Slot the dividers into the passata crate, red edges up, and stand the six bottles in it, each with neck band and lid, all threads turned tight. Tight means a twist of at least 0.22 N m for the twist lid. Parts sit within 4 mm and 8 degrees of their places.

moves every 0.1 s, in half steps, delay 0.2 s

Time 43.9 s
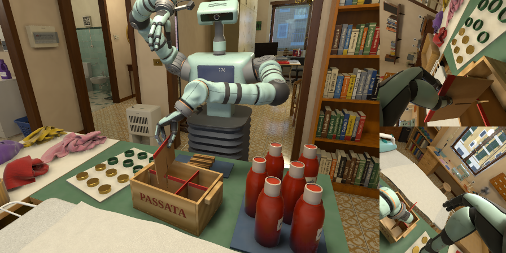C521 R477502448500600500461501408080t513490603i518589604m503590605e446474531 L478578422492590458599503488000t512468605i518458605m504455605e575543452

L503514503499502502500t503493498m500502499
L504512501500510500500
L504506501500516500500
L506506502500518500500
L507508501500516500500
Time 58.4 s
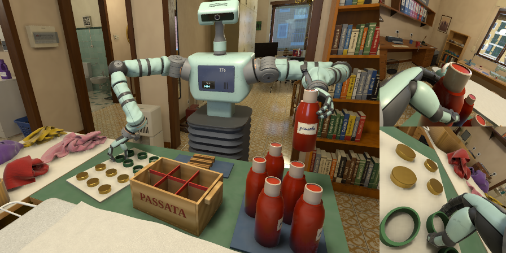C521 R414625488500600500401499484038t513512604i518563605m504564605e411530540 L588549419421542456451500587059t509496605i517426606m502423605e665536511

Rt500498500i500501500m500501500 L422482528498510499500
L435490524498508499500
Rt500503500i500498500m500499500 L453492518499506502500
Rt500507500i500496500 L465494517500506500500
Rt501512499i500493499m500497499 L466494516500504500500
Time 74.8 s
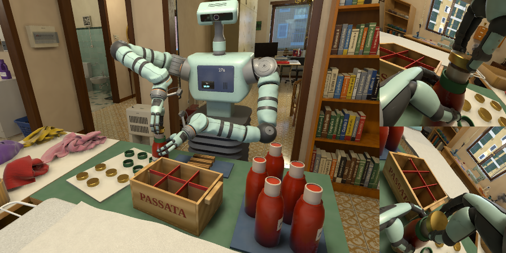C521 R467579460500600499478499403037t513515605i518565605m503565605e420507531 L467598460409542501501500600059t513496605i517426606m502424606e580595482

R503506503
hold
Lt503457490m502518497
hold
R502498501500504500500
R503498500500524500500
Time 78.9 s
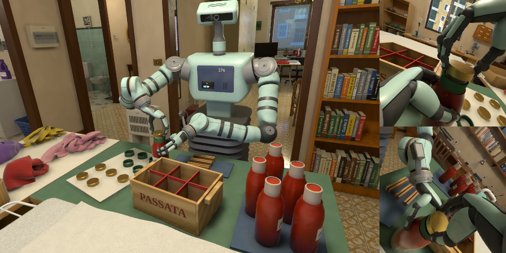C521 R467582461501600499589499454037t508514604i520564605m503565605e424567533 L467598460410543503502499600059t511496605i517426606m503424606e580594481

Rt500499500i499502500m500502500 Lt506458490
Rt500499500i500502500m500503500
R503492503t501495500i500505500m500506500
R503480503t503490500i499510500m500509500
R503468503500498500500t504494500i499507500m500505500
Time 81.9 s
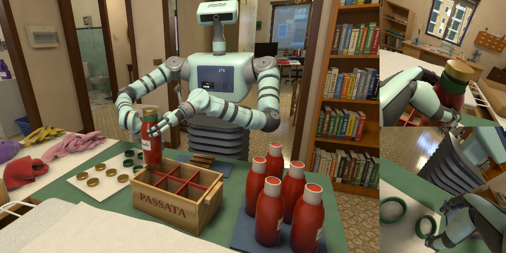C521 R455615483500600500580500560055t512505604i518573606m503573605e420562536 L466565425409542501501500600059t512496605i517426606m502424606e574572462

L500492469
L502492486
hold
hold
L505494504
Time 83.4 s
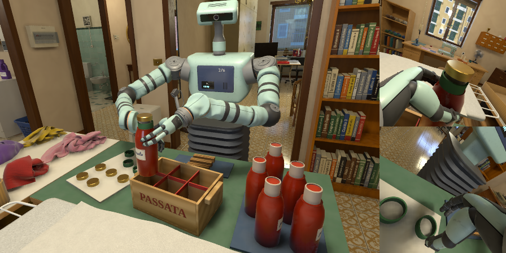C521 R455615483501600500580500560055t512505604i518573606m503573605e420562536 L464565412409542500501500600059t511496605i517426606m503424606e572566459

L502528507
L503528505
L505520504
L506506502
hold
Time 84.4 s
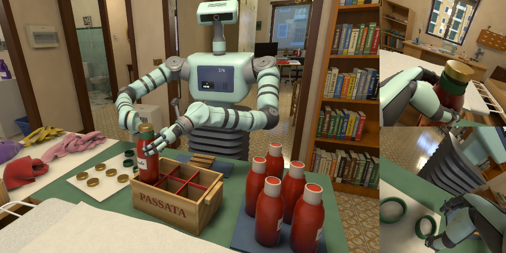C521 R455615483500600500580500560055t512505604i518573606m503573605e420562536 L464573413410544500501501600059t511496605i517426606m503424606e573570462

L503556503e497516510
L503560503
L505556504t507457490
L506540502
L505526504
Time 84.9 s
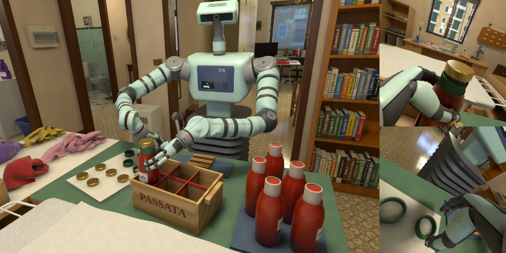C521 R455615483500600500580500560055t512505604i518573606m503573605e420562536 L464588412410544500501501600059t511496605i517426606m503424606e572575465

L503512503
L503506503
L503500503
hold
hold
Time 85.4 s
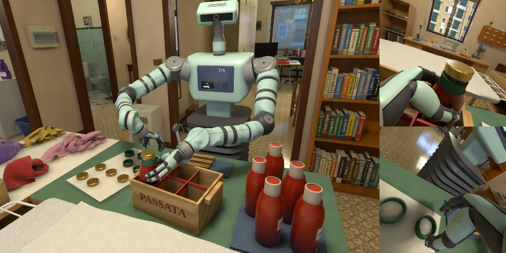C521 R455614483500600500580500560055t512505604i518573606m503573605e420562536 L464596412410544500501501600059t512496605i517426606m503424606e571579468

L503496503t504467495i499520498m501514498
Lt501488500i500507500m500505500
Lt500501500i500499500m500499500
Lt500501500i500499500
Lt500501500i500498500m500498500
Lt500501500i500498500m500498500
Lt500506500i500495500m500494500
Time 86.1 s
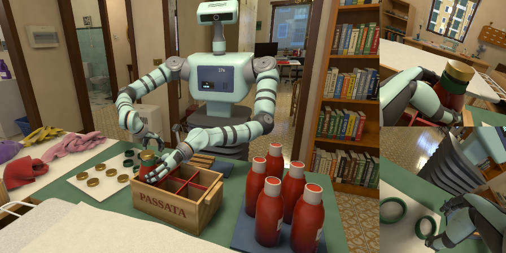C521 R455614483501600500580500560055t512505604i518573606m503573605e420562536 L464596413410544500501501600063t512499605i517424606m503422606e571579468

Lt500507500i500492500m501493500
L503498503t500505500m501495500
Li500498500m501499500
hold
hold
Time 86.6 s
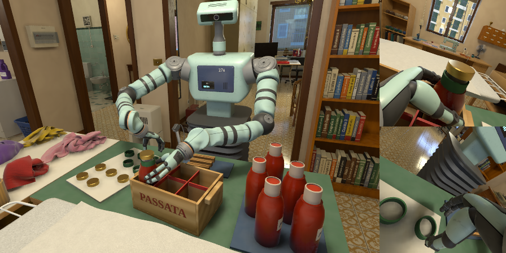C521 R455614483500600500580500560055t512505604i518573606m503573605e420562536 L464596413410544500501501600078t512506605i517415606m503415606e571579468

L519482503
L536466501
L548456501
L560452503500500500500e559486479
L579458506500498500500t500499500e577492486
L598468511500496500500e589502499
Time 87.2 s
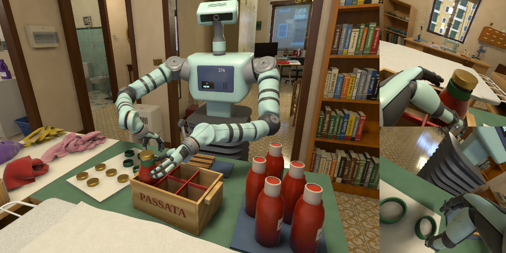C521 R455614483501600500580500560055t512505604i518573606m503573605e420562536 L471591413410544500500501600077t512506605i517416606m504416606e578579466

L612474515502492501500e603506511
L624478517502492501500e610502518
L626480517499492502500e613496527
L626480517499490502500e611488533
L626482517500490500500
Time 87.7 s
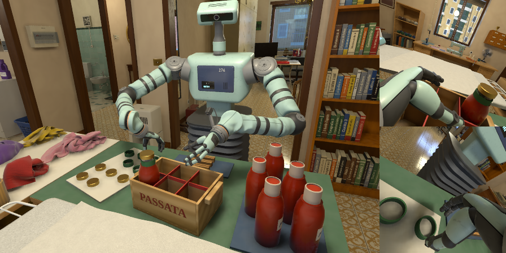C521 R455614483501600500580500560055t512505604i518573606m503573605e420562536 L498583415410544495495500600076t512505605i517416606m504416606e604579467

L626480517502492501500
L626480517502492501500
L626480517500490500500e605444559
L626480517499490502500e600434565
L626482517499490502500
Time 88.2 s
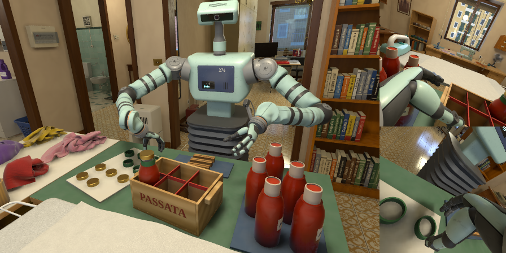C521 R456614483500600500580500560055t512505604i518573606m503573605e420562536 L533578419411543487486500599076t512505605i517416606m504416606e635572479

L625484516500490500500
L618488515500492500500
L597506515499494502500
L572524511499494502500
L543534505
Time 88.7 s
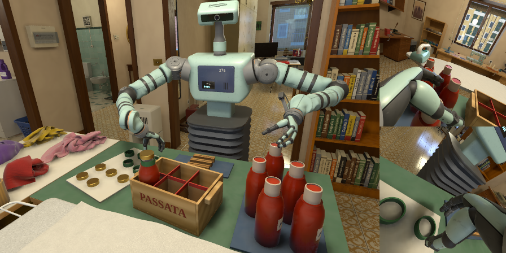C521 R456614483500600500580500560055t512505604i518573606m503573605e420562536 L568574423412543479477500597076t512505605i517416606m504416606e659552500

L516536503500498500500
L503522503
hold
hold
hold
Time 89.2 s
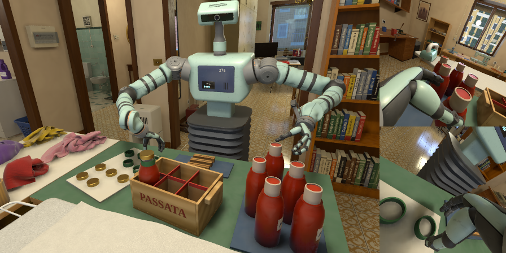C521 R456614483500600500580500560055t512505604i518573606m503573605e420562536 L578582424412542477474500597076t512505605i517416606m504416606e662555509

hold
hold
L497496500
hold
hold
hold
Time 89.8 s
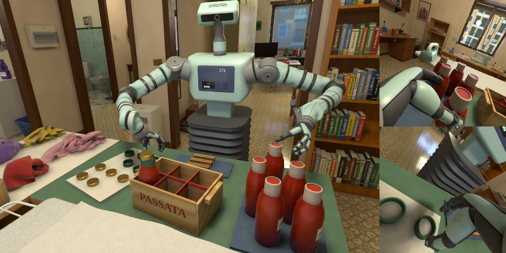C521 R456614483500600500580500560055t512505604i518573606m503573605e420562536 L578582424413542477474500597076t512505605i517416606m504416606e662555509

R497518503 L492514501
R496538505502500501500 L480532499
R499544504 L473542495
R497540503 L471548494e473552488
R499522502 L473544495e475544489
R500506503 L478532498
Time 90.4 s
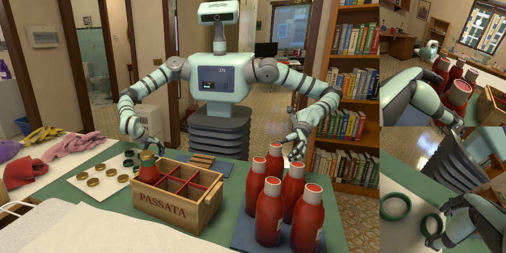C521 R455621483500600501580500560055t512505604i518573606m503573605e421565535 L574589423412542477474500597076t512505605i517416606m504416606e658563507

L489516501
L497502503
R500496503 L499498504
hold
hold
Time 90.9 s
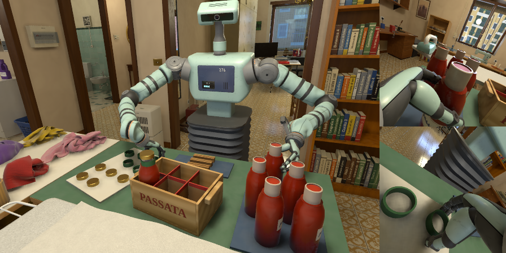C521 R455625483500600500580500560055t512505604i518573606m503573605e422566535 L569597422412542477474500597076t512505605i517416606m504416606e654571506

hold
R497498503
R496498502
hold
hold
hold
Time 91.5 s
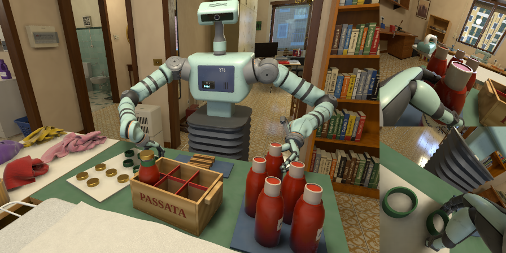C521 R455625483500600501580500560055t512505604i518573606m503573605e422566535 L569597422413542477474500597076t512505605i517416606m504416606e654571506

Rt500506500i500496500m500495500 Lt500495500i500503500m500504500
L502496501500498500500t500490500i500509500m500510500
Rt500506500i500496500m500495500 Lt500489499i501510499m500511499
Rt500505500i500495500m500495500 Lt500490499i501509499m500511499
Rt500499500i500499500m500499500 Lt500499500i500497500m500500499
Rt501515498i499491499m500495499 Lt501484501i499506501m500504500
Rt503530492i499481496m500491497 Lt502467497i499517500m500510499
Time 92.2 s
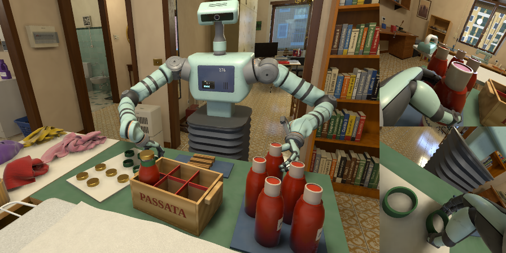C521 R455625483500600501580500560043t513511604i518568606m503567605e422566535 L569597422413543476473500596061t513498604i518425605m504423605e654572506

Rt504539487i499475494m500487497 Lt503456490i499526497m500516498
Rt503531490i499478495m501489497 Lt503458490
Rt502526493i499480496m501489498 L499496502i500527496m500518497
Rt501518496i500486497m500493499 L499484502
Rt500512498i500490499m500495500 L499470502
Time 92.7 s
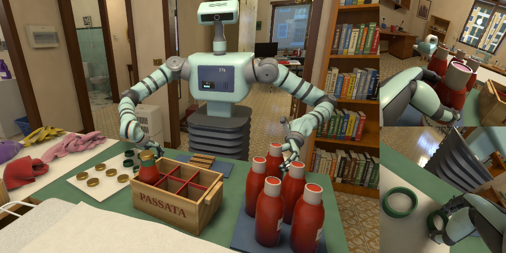C521 R455625483500600500580500560035t513517604i517565605m503565605e422566535 L569597422413543476473500596059t513495605i517425606m503423605e654571506

Rt500508499i500494499m500497500 L493466505499502502500
Rt500506499i500496499m500498499 L483468512
Rt501505499i500497499m500499499 L463476519
Rt501504500i500498500 L443486525t508458490i499525497
Rt501503500i500498500m500499500 L422490531e454556480
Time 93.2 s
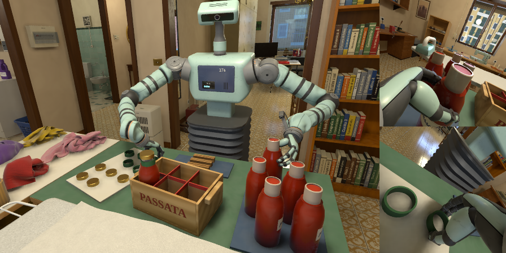C521 R455625483500600501580500560037t512515604i518565605m503565605e422566535 L567591423412542477474500597059t509495605i518426606m503423605e655569505

R500498503498498499500t500502500i500498500 L407492537e441566477
Rt500504500 L399494540e427570478
Rt500506499i500496500m500498500 L397494542e417568481
Rt500508499i500495500m500497500 L399496543e409564484
R499498504t500509499 L399496543t508458489m501517498e402560489
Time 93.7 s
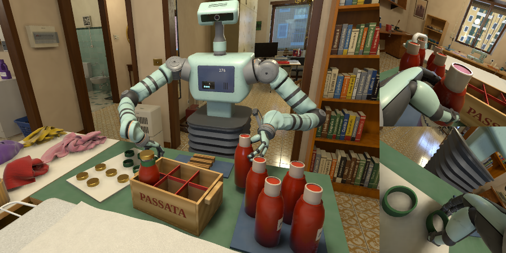C521 R455625483500600500579500561040t513513605i518566605m503565605e422566535 L543591432413542476474500597059t510495605i516426606m503423605e641586501

Rt500508499 L397496542e399552494
R500494503t500507499 L399496540e396542497
R500474503t501505499i500497499m500498499 L400496542502500501500e398534501
R500448503t501504499 L400496542e398526504
R502418501t501503500i500498500m500499500 L400496542e401518506
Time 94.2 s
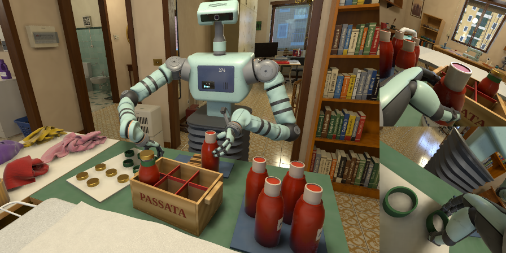C521 R455624483500600500579500561039t512514604i518566606m503565606e422566536 L514592442413542476474500596059t512495605i516425606m503423605e613602499

R502392501t500506500i499497500m500498500 L403498541e404510509
R506376499502496501500t500510499i499494500m500497500 L414498538e414502509
R509368495502490501500t500512498i499492499m500496499 L426498532e428498508
R515370489500480500500t501510498i500493499 L444498524t504459490e446496505
R521380481501470498500t501507499i500495499m501497499 L463500516e465496502
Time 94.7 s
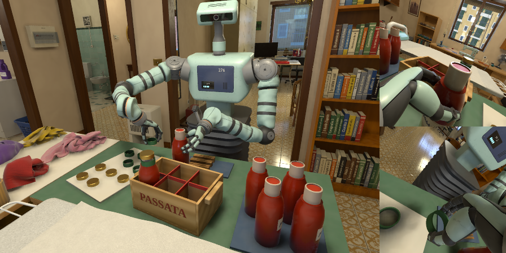C521 R455597483499600500578501563039t512514605i518566606m503565606e417554535 L487593453413542476473500596058t513495605i516425606m503423605e586606502

R529410472501458498500t501505499i500496499m501498499 L484510510
R535442464500448500500t500504500i500498500m500499500 L499518504t505462491i501524497m501516498
R541470456500434500500 L504516501t505464492i501523497m501515498
R548488449500422500500t500508500i500496500m500498500 L506512502t505465493i500521498
R550496446499418502500t500509499i500495499m500497499 L506504502t505463492i500522497
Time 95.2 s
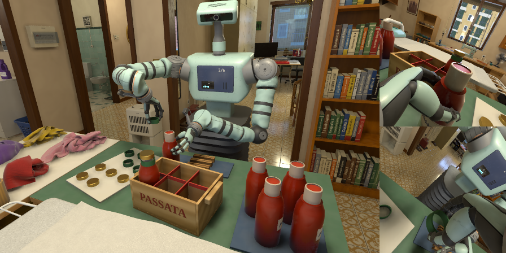C521 R461574475501600500548500588039t513513604i518566605m503565605e423533521 L479597456412542476474500596059t511495605i517426606m503423605e578606504

R550496446497416500500i500494499m500496499 Lt505462491i500523497m501516498
R548496449497420500500t500506499i500495499m500497499
R541496454497428500500t501505499i500496500m500498500
R531498466498444499500i500497500
R522498480500462500500
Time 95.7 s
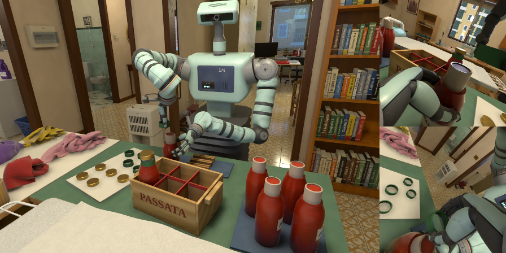C521 R474573460500600501474500597039t512514605i518565605m503565605e451515503 L479598456412542476474499597059t512495605i517426606m503423605e579606504

R511498491499482502500t500506499i499496499
R503498500497494500500
Rt500507499m500497499
Rt501509499i500495500 Lt505463493i500522498
R500498503t501510499i500494500m500496499
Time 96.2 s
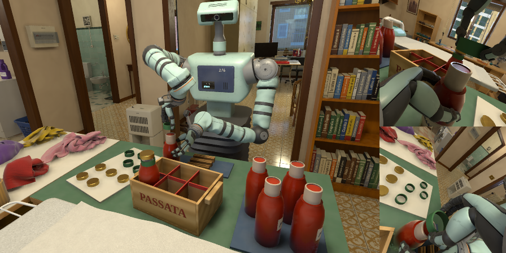C521 R478573455500600500452500588039t512513604i518566605m503565605e462512499 L479598456412542477474499597059t512495605i517426606m503423605e579606504

hold
R502506504
R505522504t500508499
R505528504t500506500i500496500m501498500 Lt505461491i500523497
R503522503t500505500i500497500 Lt505459490i500524497m501516498
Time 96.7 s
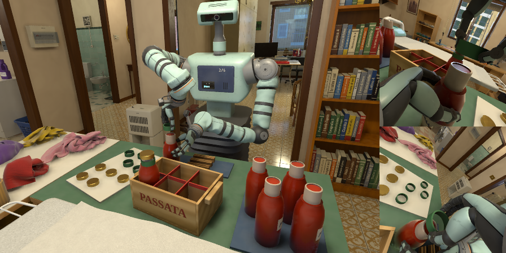C521 R478575455500600500452500588038t512514604i518566606m503565605e462513499 L479598456412542476474499597059t512496605i517426606m503423605e579606504

R502516504t500504500 Lt505458490i500525497m501517498
R502514504t500503500i500498500m500499500
R502508504
Rt501503500 Li500526497
Ri500498500
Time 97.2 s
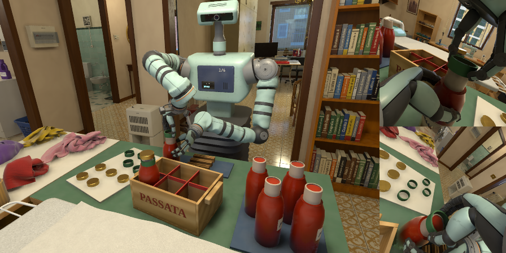C521 R478581455500600500452500588040t512513605i518566606m504565606e462518498 L479598456412542476474499597059t512495605i517426606m503423605e579606504

Rt501502499
hold
hold
Rt500507499i499496499m500498499
R502496504t501510499i499494499m500497499
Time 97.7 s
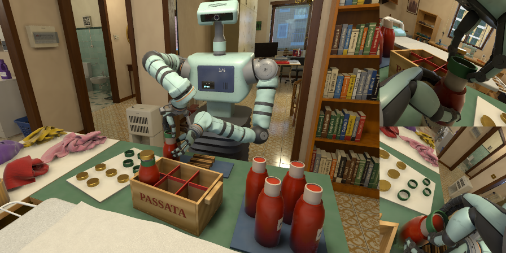C521 R478581455500600500452500588041t513512604i518566606m503565606e462518498 L479598456412542477474499597059t512495605i517426606m503423605e579606504

Rt501510499
Rt501510499i500494499m500496499
Rt501511499i500493499
hold
R502500504t500512498
R502512504e498524496
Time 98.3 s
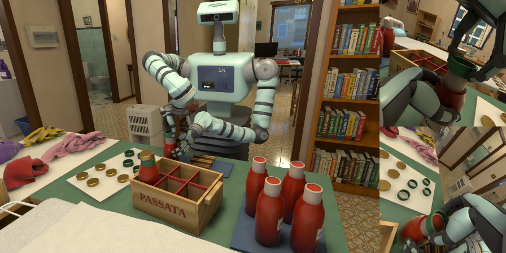C521 R478581455500600500452500588040t513513604i518566605m503565605e462518498 L479598456412542477474499597059t512495605i517426606m503423605e579606504

R502526504t500511498e498532496
R500528503e503524497
R500520503
R502510504t501513498i499492499
Rt501514498
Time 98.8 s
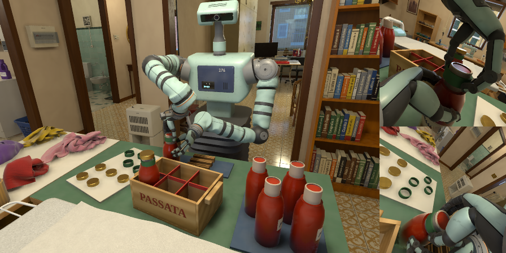C521 R478586455500600500452500588040t512513604i518566605m503565605e461522498 L479598456412542477474499597059t512495605i517426606m503423605e579606504

hold
hold
R500496503t501507500i500496500m500498500
R500494503t500499500i501500500m500499500
Ri500501500m500501500
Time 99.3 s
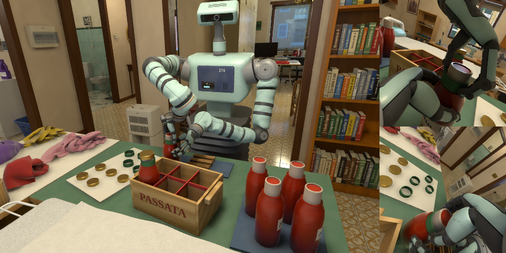C521 R478588455500600500452500588040t512513604i518566605m503565605e461524498 L479598456412542477474499597059t512495605i517426606m503423605e579606504

R502492504t500499500i500502500m500502500
R502474504t500498500i499502500m500503500
R499456504t500497500i500503500m500503500
R495452503500498500500t500495500i500505500m500505500
R486460504500496500500i500504500
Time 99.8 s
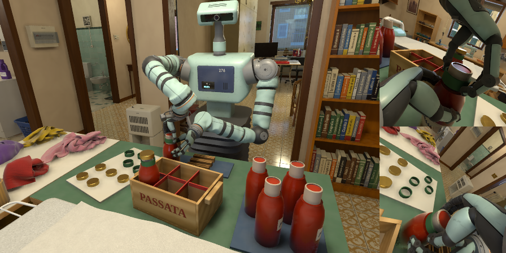C521 R478585455500600500452500588044t512511604i518568606m503567605e461522498 L479598456412542477474499597059t512495605i517426606m503423605e579606504

R463480503500486500500
R436500502500476500500
R412520502500466500500m501501500 Lt507458490
R395536504500460500500
R388540503499458502500
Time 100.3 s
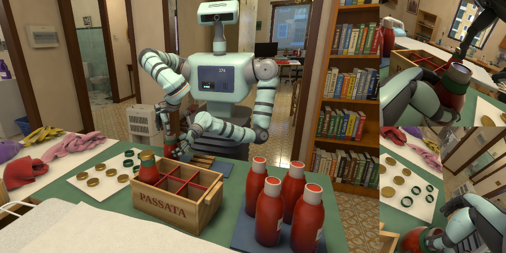C521 R470579455501600500443500582054t512506604i518573606m503572605e457515501 L479598456412542477474499597059t512495605i517426606m503423605e579606504

R387540505499456502500e434524529
R388540503499456502500
R388542503499456502500
R389542502499456502500
R389542502499456502500
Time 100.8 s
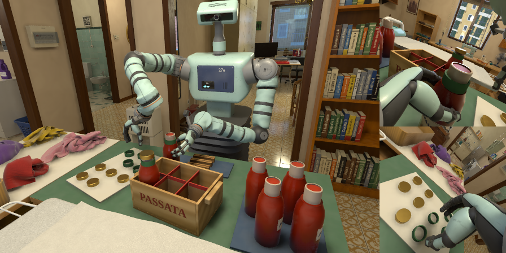C521 R439590455501600500415500553054t512506604i518573606m504573605e439519509 L479598456412542477474499597059t512496605i517426606m503423605e579606504

R388542500499458502500
R388540500499458502500
R389540502497456500500
R394540503497458500500
R409534503497464500500 L503494503
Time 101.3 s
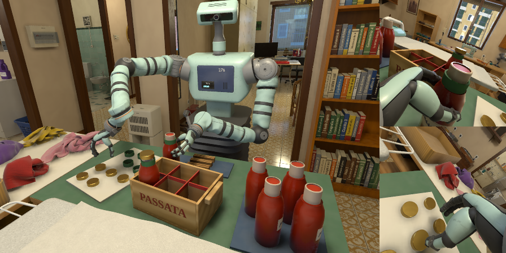C521 R407603455500600501401500514054t512506604i518573606m504573605e425526519 L479598456412542477474499597059t512496605i517426606m503423605e579606504

R431528502497472503500
R460522501497484503500
R486516501497494500500
R497506500
R502500501
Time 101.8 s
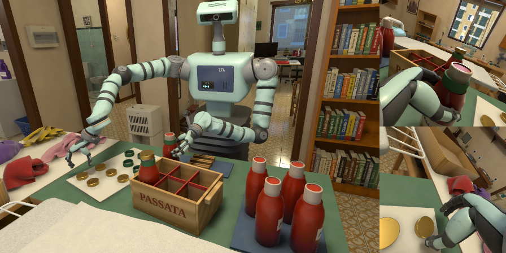C521 R385613455500600501401500484054t512506604i518573606m504573605e420535525 L479598456412542476474499597059t512496605i517426606m503423605e579606504

R503496503
hold
hold
hold
R506494499
R506492499
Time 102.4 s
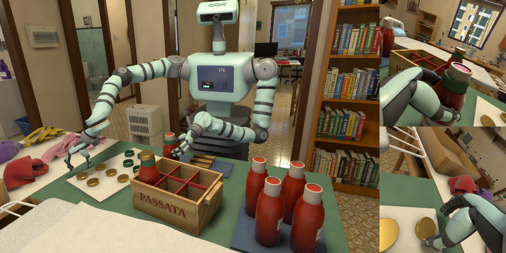C521 R384615455500600500401500484054t512506604i518573606m504573605e420537526 L479598456412542476474499597059t513496605i517426606m503423605e579606504

hold
hold
hold
R503518503
R505538504 Lt505458489
R506544502
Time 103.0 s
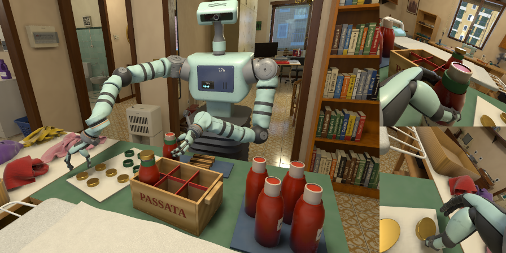C521 R385614455500600500401500484054t512506604i518573606m504573605e420536525 L479598456412542476474499597059t513496605i517426606m503423605e579606504

R503538503
R503522503
hold
hold
Lt505460490i499525497
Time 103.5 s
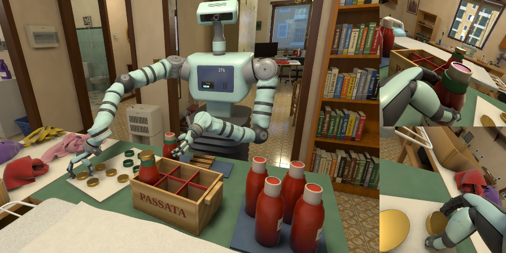C521 R385625455500600500401500484054t512506604i518573606m504573605e423544523 L479598456412542477474499597059t512495605i517426606m503423605e579606504

Rt500503500i500499500m500497500
R503496503502498501500t500509500i500493500m500492500
Rt500512500i500489500m500488500 Lt505461491i500524497m501516498
Rt500512500i500489500m500488500
Rt501505499i500497499m500499499
Rt502522495i500489498m500495498
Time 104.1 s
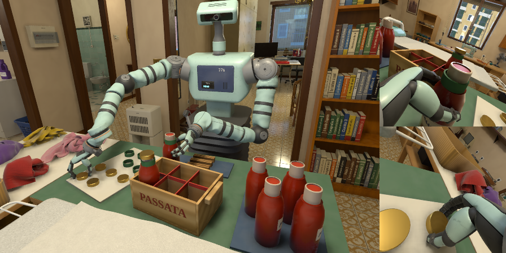C521 R385625455499600501401500483042t512512604i518568606m504567605e423544523 L479598456412542476474500597059t512495605i516426606m503423605e579606504

Rt504536488i499480495m500490497
Rt504539485i499475493m500487496
Rt504539484i499472491m500484495
Rt504539484m501483495
R503492503
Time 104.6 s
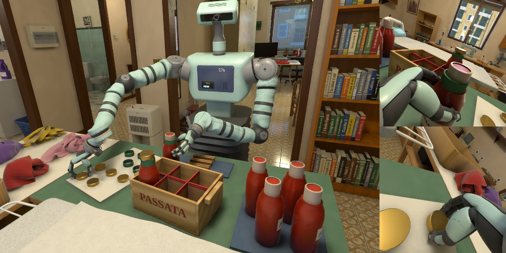C521 R385625455500600501401500483037t513516604i518566605m503565605e423544523 L479598456412542476474499597059t512495605i517426606m503423605e579606504

R503474503m501484496
R507452504
R527436502500492500500
R548430501500484500500
R577430502500474500500
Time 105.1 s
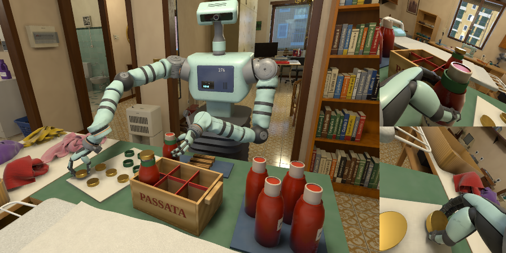C521 R385620455500600501401500483037t512515604i518565605m503564605e421540524 L479598456412542477474499597059t512495605i517426606m503423605e579606504

R601436504500464500500e483448527
R612440503501460498500
R615444502501460498500
R617446501501458498500
R617448501501458498500
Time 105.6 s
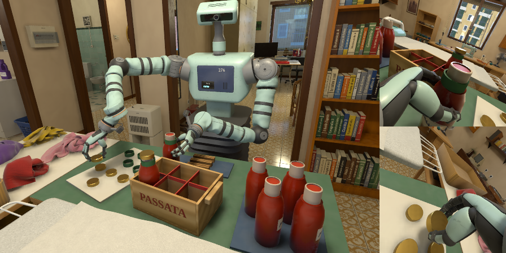C521 R407603455499600500410499457037t512515604i518565605m503564605e416525531 L479598456412542476474499597059t512495605i517426606m503423605e579606504

R615446502500460500500 Lt503461491
R615446502500458500500
R618446502501458498500
R618446502501458498500
R618446502501458498500
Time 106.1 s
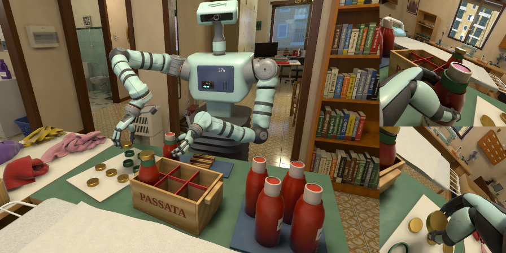C521 R438590455499600500433499426037t512515604i518565605m503564605e418514531 L479598456412542477474499597059t512495605i517426606m503423605e579606504

R615448502501460498500
R607452500500462500500
R592458502500466500500
R568472502500476497500
R544486503500486497500
